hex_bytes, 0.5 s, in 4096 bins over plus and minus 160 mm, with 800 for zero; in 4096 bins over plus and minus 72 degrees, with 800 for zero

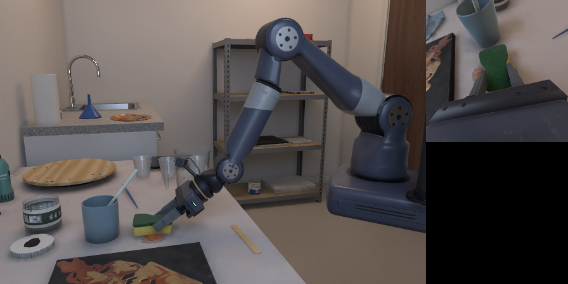R -140 367 789, -80 59 -13, -16 0 99, 44. Camera 390, 0 20 98, 100 1 0

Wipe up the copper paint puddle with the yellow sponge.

8637DF88A8008008009F0
